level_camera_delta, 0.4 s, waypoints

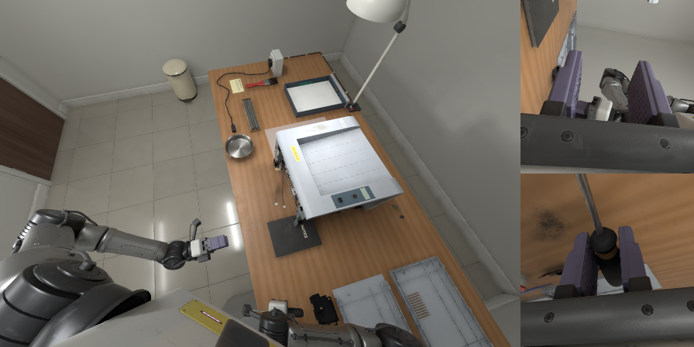R 75 736 -194, 26 97 -1, 4 0 100, 23. L -136 688 31, 97 0 26, 0 -100 -1, 44. Base. Head 24 66. Camera 826, 0 91 41, 100 0 0

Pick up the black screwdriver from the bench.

R485475552501564499495 L500500501 B500500500 E499500
